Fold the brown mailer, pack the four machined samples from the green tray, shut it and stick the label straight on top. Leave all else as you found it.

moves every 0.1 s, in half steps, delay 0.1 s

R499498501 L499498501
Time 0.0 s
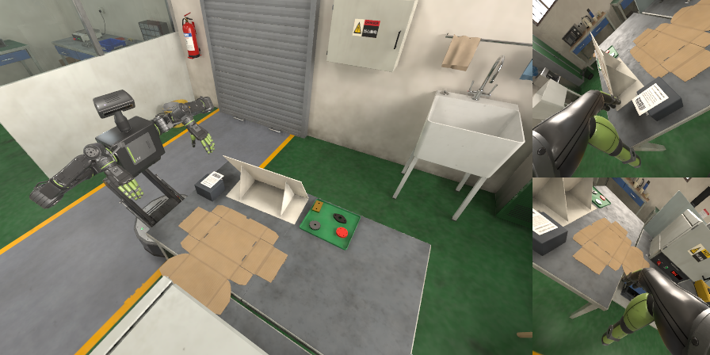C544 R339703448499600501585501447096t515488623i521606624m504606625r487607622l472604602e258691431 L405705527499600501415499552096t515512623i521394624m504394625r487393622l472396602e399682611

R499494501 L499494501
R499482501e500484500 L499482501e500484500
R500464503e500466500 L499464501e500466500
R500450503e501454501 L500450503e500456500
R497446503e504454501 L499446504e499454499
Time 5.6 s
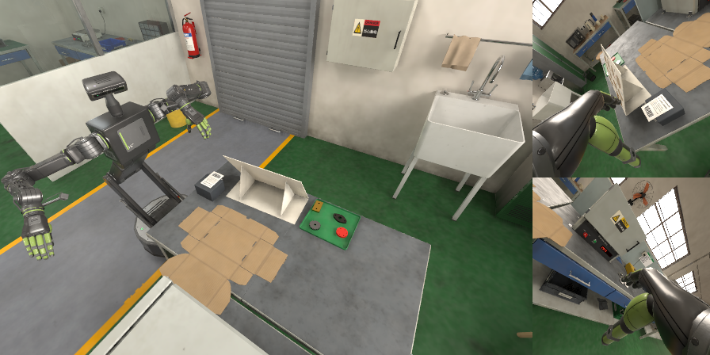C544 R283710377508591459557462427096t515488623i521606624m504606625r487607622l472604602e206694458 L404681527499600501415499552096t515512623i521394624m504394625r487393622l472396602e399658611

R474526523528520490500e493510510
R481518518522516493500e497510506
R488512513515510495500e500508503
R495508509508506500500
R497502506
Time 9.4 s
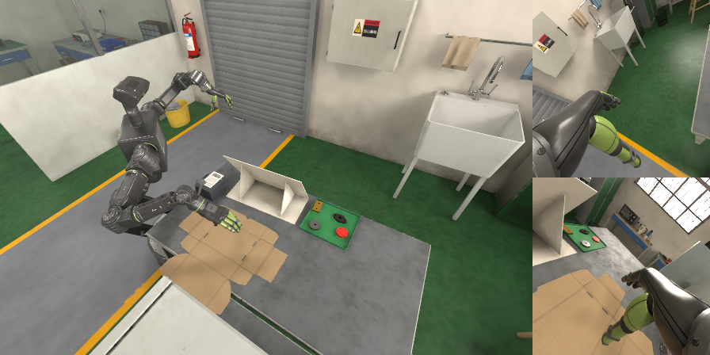C544 R455717407523597494594476476096t515488623i521606624m504606625r487607622l472604602e350696401 L427681597499600500405499469096t515512623i521394624m504394625r487393622l472396602e359658647

hold
hold
hold
hold
hold
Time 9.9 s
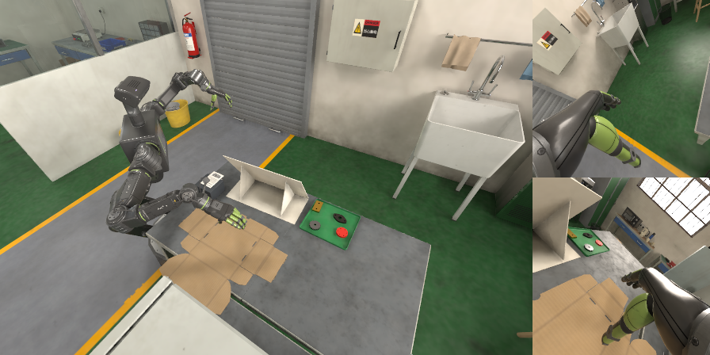C544 R456716408524597494594476477096t515488623i521606624m504606625r487607622l472604602e351696401 L426681598499600500405499468096t515512623i521394624m504394625r487393622l472396602e359658647

hold
hold
R504498500t500501500i500499500m500499500r500499500l500499500
R539508487498508494500t500512501i500488501m500488500r500488500l500491505
R575518473494516488500t500511501i500486501
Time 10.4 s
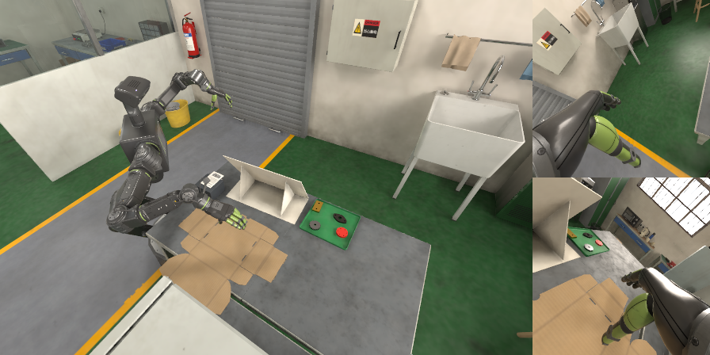C544 R458717407524597494594475476096t515489623i521604625m504606625r487606622l472603603e353695401 L426681598499600500405499468096t515512623i521394624m504394625r487393622l472396602e359658647

R595524466493520486500t500514501i500487500m500488500r500489500
R597524466495522486500t500513500i500488500m500488500r500488500l501490503
R595524468495522484500t500513500i500488500m500488500r500488500l501489502
R595524468493520484500t500512500i500488500m500488500r500488500l500488501
R595524466493520484500t500511500i500488500m500488500r500488500l500491500
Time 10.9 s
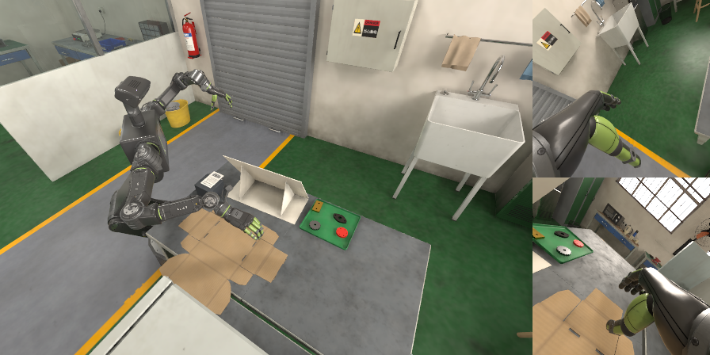C544 R481723398532593484585464462061t515509624i521584625m504586625r488586622l473588610e369689402 L427681598499600500405499468096t515512623i521394624m504394625r487393622l472396602e359658647

R595524466493520484500t500510500i500488500m500488500r500488500l500490500
R593530468493522484500t500509500i500495500m500488500r500489500l500489500
R587540467493522486500t500508500i500495500m500495500r500495500
R575550469494516488500t500503500m500496500r500496500e600498566
R563556470494512490500t500499500i500499500m500499500e593512568
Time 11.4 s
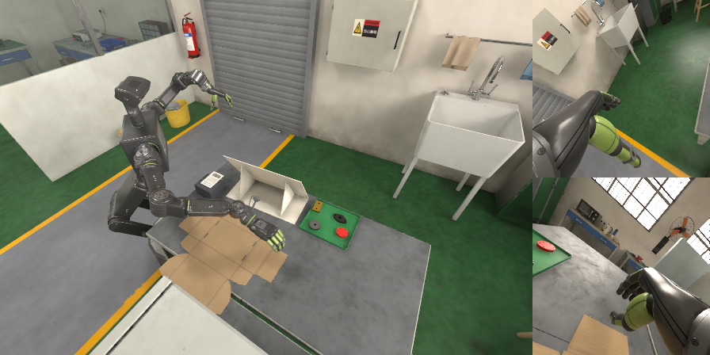C544 R506731388540587471572451450031t515524625i521570625m504569625r488570622l473571609e395683412 L427681598499600500405499468096t515512623i521394624m504394625r487393622l472396602e359658647

R551556474494510490500t500504499i500497499m500497499
R543558478494510492500t500501500i500499500m500499500
R527542483496508494500t500505499i500498500m500499500
R510518494t500500501i500501500m500501500
R498500498498502498500i500501500
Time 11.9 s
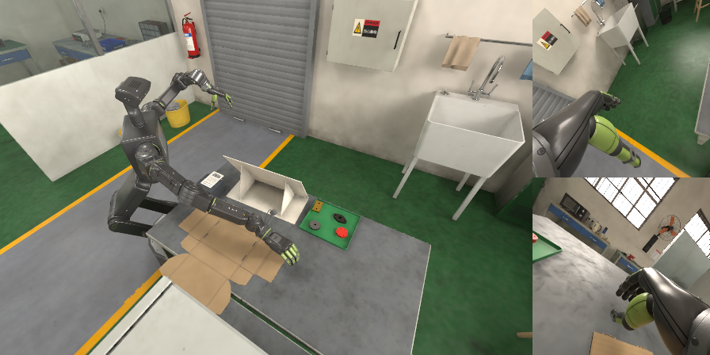C544 R520746380544582464563443447024t515527624i521566625m504567625r488568622l473570609e415693431 L427681598499600500405499468096t515512623i521394624m504394625r487393622l472396602e359659647

R496494502t500499500
hold
R498500502
R498506502
R498508502
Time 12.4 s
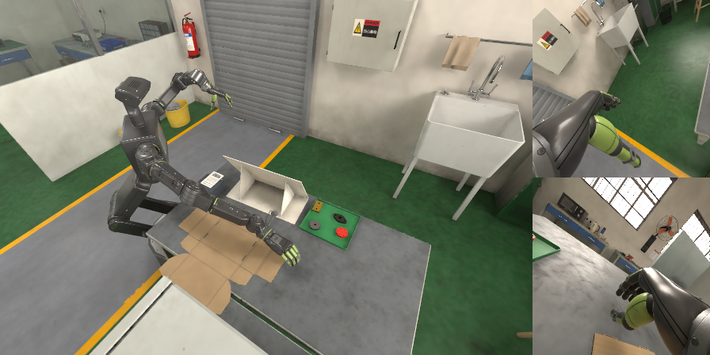C544 R520746380544582463563443447026t515527624i521567625m504568625r488568622l473570609e415694431 L427681598499600500405499468096t515512623i521394624m504394625r487393622l472396602e359659647

R496506502
R496506502
R496506500
R496508500
R496508502
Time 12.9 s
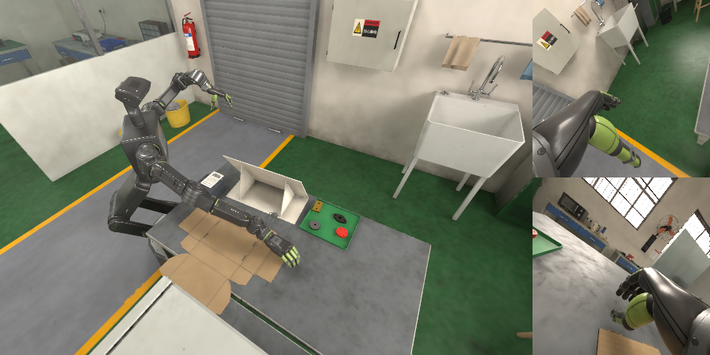C544 R520749380544582463562442447026t515527624i521567625m504568625r488568622l473570609e416696432 L427681598499600500405499468096t515512623i521394624m504394625r487393622l472396602e359659647

R498508504
R498506502
R496508502
R496508502
R498494500t499497501
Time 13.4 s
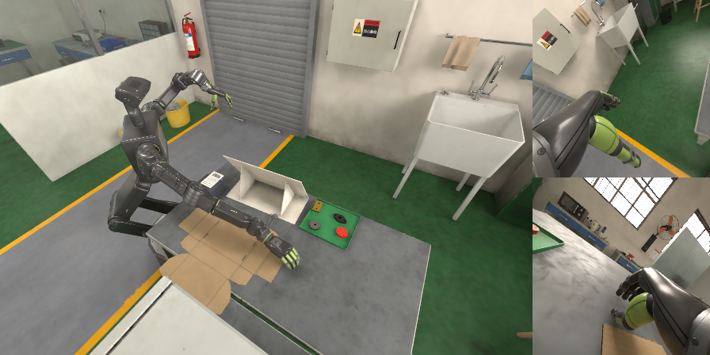C544 R520751380544582463562442447024t515529624i521567625m504568625r488568622l473570609e416698434 L427681598499600500405499468096t515512623i521394624m504394625r487393622l472396602e359659647

hold
Rt499496501
hold
hold
hold
R488500506500498502500
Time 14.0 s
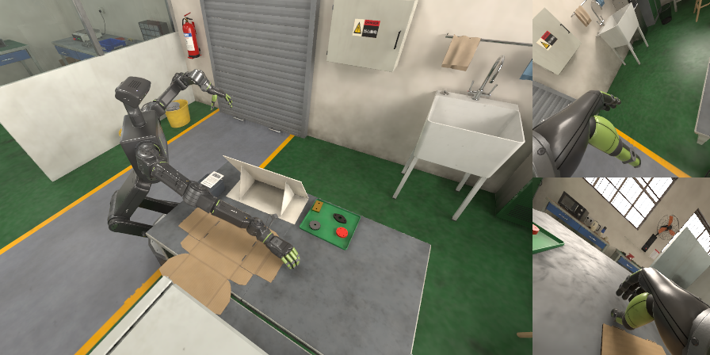C544 R520751380544582463563443447025t515528624i521567625m504568625r488568622l473570609e416698434 L427681598499600500405499468096t515512623i521394624m504394625r487393622l472396602e359659647

R480504511502498502500t500497500
R475502519502496502500t500495501
R471500527504494504500
R462498543506490506500t500493501
R454496556508488510500t500492501
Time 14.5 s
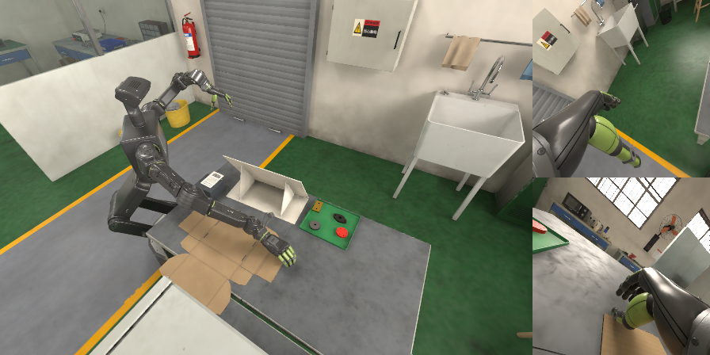C544 R516752384543583465565445448023t515530624i521567625m504568625r488568622l473570609e411693426 L427681598499600500405499468096t515512623i521394624m504394625r487393622l472396602e359658647

R450496560508486512500
R446496558508484512500t499493501
R444498556508484512500
R442498554508486512500t499495501
R444498550508486512500
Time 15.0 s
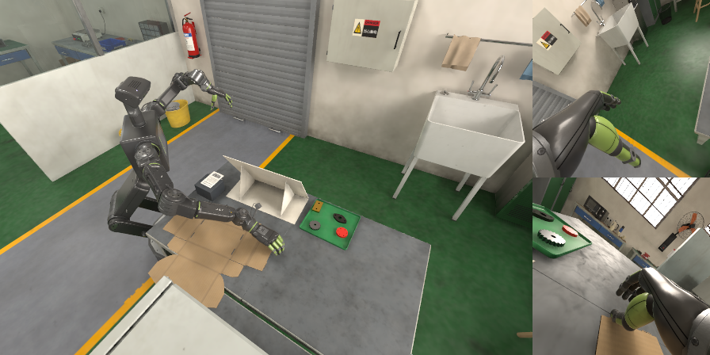C544 R503752399538589476576455453027t515525624i521567625m504568625r488568622l473570609e397687414 L427681598499600500405499468096t515512623i521394624m504394625r487393622l472396602e359659647

R448498544506488510500
R457498534506490508500
R465498527504492508500t500498501
R479498515502494504500t500499501
R492498508
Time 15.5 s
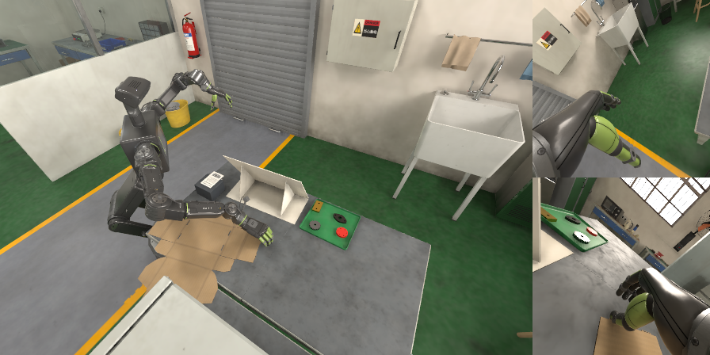C544 R490753410531594485584465459029t515523625i521567625m504568625r488568622l473570609e386686408 L427681598499600500405499468096t515512623i521394624m504394625r487393622l472396602e359659647

Rt500501500
hold
R496498502500500502500 L498500504500502498500t500495501i500505501m500506500r500506500l500504502
R484498507502498504500 L499512520502506488500t500489501i500512501m500512500r500512500l500509505
R471498517502494504500t500500499 L503526538503512478500t500487501i500514501m500512500r500512500
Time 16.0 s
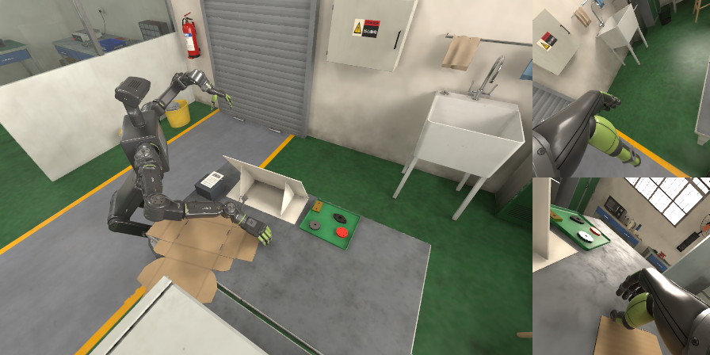C544 R489753411530594485585466460027t515526625i521567625m504568625r488568622l473570609e386686408 L427682598500600500405500469096t515509624i521398625m504397625r488397622l472398604e358659647

R459498526504492506500 L504534546503514474500t500487500i500511500m500512500r500512500l500506503
R453498530504490508500 L504532546503516472500t500488500i500511500m500512500r500512500l501509503
R449498534504488510500 L504534544503516472500t500488500i500511500m500512500r500512500l501510502
R445500536502488510500 L506534546503514472500t500487500i500511500m500512500r500512500l500511501
R443498536502488506500e454510488 L506534546505514474500t500489500i500512500m500512500r500512500l500513500
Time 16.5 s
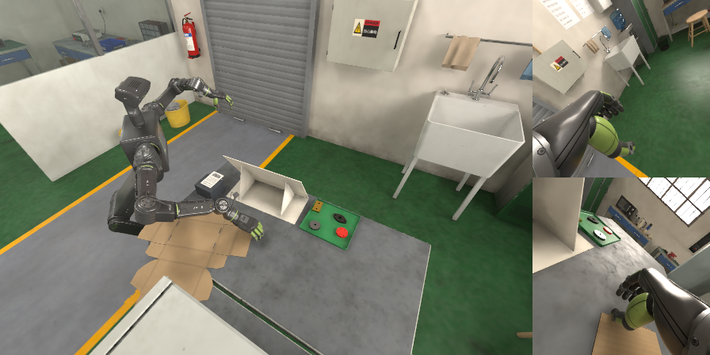C544 R478753419524597491591474467025t515528624i521567625m504568625r488568622l473570609e378687405 L430691610525597502405524482056t515489624i521418626m504417625r488417622l473414609e345671657

R443498536502488502500t500497501e452514490 L506534546503516474500t500490500i500512500m500512500r500512500l500512500
R442498538500488500500e452514490 L506534546503516472500t500491500i500513500m500512500r500512500l500513500
R442498540500488500500 L506534546503514472500t500491500i500513500m500512500r500512500l500512500
R442500538500488500500t500497501 L506538546503514472500t500490500i500506500m500505500r500505500l500511500
R442498538500488500500 L506532544503514474500t500491500i500505500m500506500r500505500l500505500
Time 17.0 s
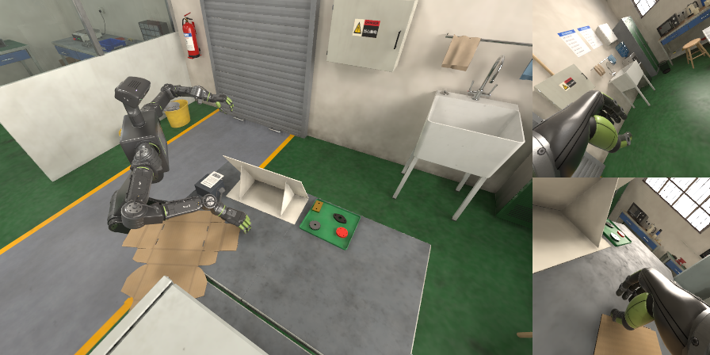C544 R461753430524597494594476478026t515526624i521567625m504568625r488568622l473570609e363690401 L433701623550587500413550498019t515472625i521438626m504437626r488437622l472435609e324684663

R445498536500488500500 L503520528503510484500t500497499i500505499m500502499r500503500l500503500
R449500534500488502500t499498500 Lt501488496i500509497m500506498
R457500528500490502500 Lt500496499i500502499m500501499
R467498523 Lt501490498i500503499m500502500r500501500
R489488514500498500500t500499500 Lt501488496i499505498m500503499
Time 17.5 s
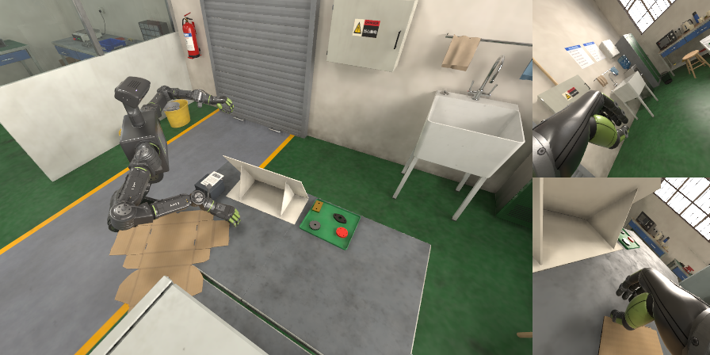C544 R449753438524597496596476486027t515525625i521567625m504568625r488568622l473570609e355690401 L434704627556583499417556502004t516462623i521444624m504441624r488439622l472438609e319686663

R512474504t500500499 Lt499506502i500497501m500498501
R526442495t500501500 Lt499509503i500495502m500498501
R529412487t500502500e500496500
R529398483e502498500 Lt500503501
R527402483e510496500
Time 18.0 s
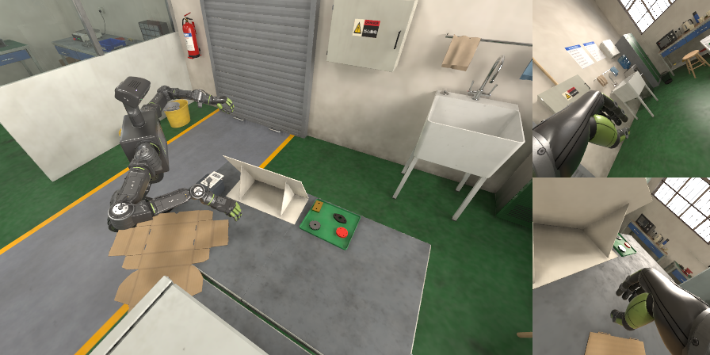C544 R454736437524597496596476486026t515526624i521567625m504568625r488568622l473570609e355689401 L434704627556583499417556502010t515466624i521441626m504440625r488440622l472438609e319686663

R516438491e508500500
R506478498e504502500
hold
hold
hold
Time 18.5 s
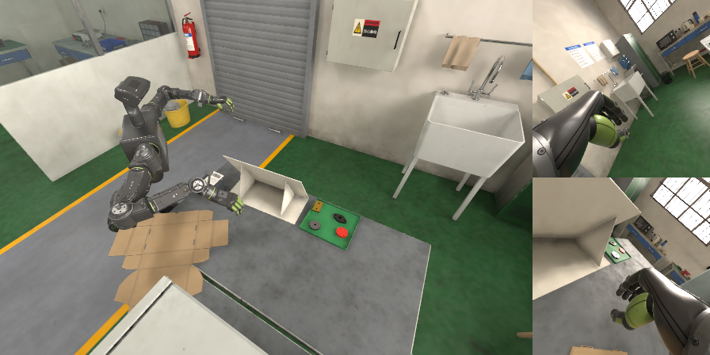C544 R457729435524597497596476486026t515526624i521567625m504568625r488568622l473570609e356689401 L434704627556583499417556502010t515466625i521441626m504440625r488440622l472438609e319685663

hold
R500500500 L500498502
hold
L500498502
hold
R500498500
hold
B499499498
B497497492
B493494483
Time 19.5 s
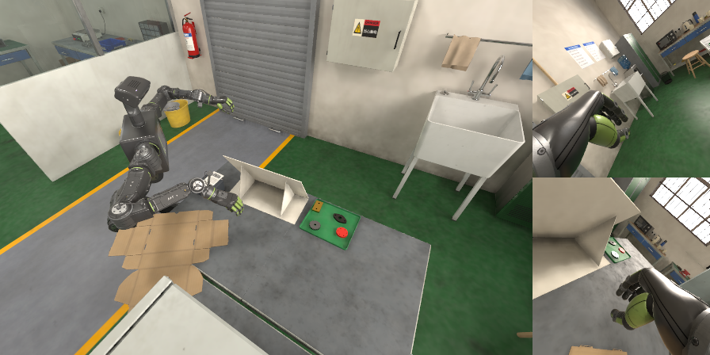C544 R456729434524597496596476485026t515526624i521567625m504568625r488568622l473570609e355689400 L435704626556583498417556503010t515466625i521441626m504440625r488440622l472438609e320685663

B488491474
B484488465
B481485457
B478483449
B474481442
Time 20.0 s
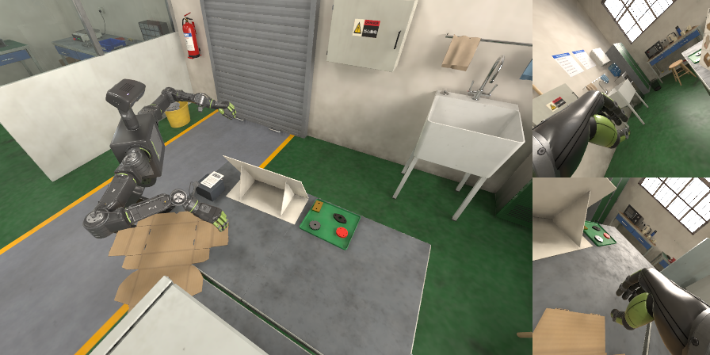C544 R438729411523597493594476474026t515526624i521567625m504568625r488568622l473570609e337689391 L440704604555583491418556513010t515466625i521441626m504440625r488440622l472438609e329685656

B471479435
B469477430
B467475426
B465474422
B464474419
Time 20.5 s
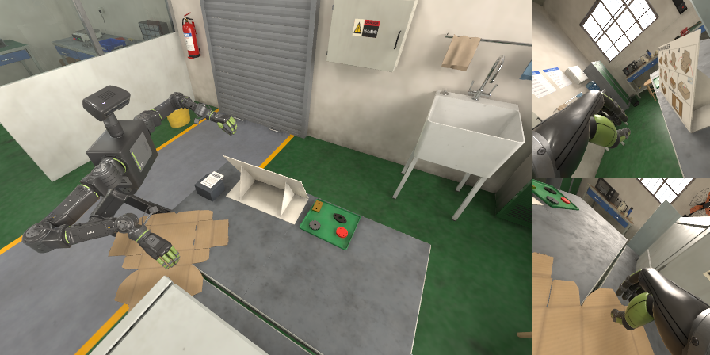C544 R386729366520597487583476449026t515527624i521567625m504568625r488568622l473570609e280689375 L443704551550583476425556536010t515466625i521441626m504440625r488440622l472438609e352685631

B463474417
B462473417
B463473418
L498498504 B464474419
B465475422
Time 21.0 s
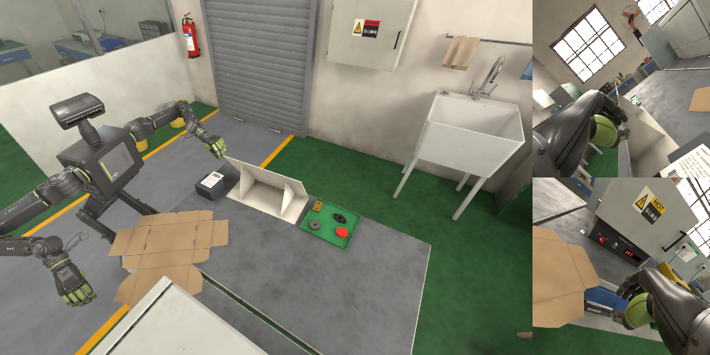C544 R317729337516597482563476426026t515527624i521567625m504568625r488568622l473570609e219689378 L428703496541583462439556557010t515466625i521441626m504440625r488440622l472438609e366685599

B466475425
B468476430
B471478435
B474481441
B477483448
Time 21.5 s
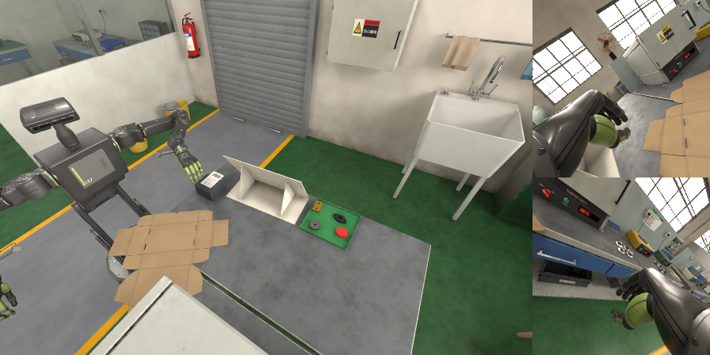C544 R256729330511597478542476412026t515526624i521567625m504568625r488568622l473570609e172689395 L403703455530583453456556570010t515466625i521441626m504440625r488440622l472438609e370685571

B481485456
B484488464
B488491472
B492493481
B496496491
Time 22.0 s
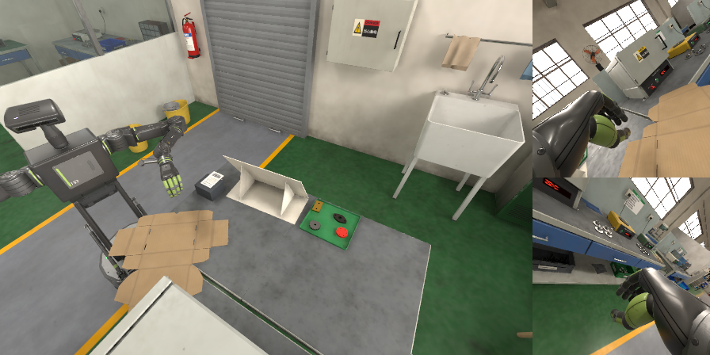C544 R226729333508597477531476408026t515526624i521567625m504568625r488568622l473570609e150689407 L387703438524583449465556575010t515466625i521441626m504440625r488440622l472438609e369685557

hold
hold
hold
hold
hold
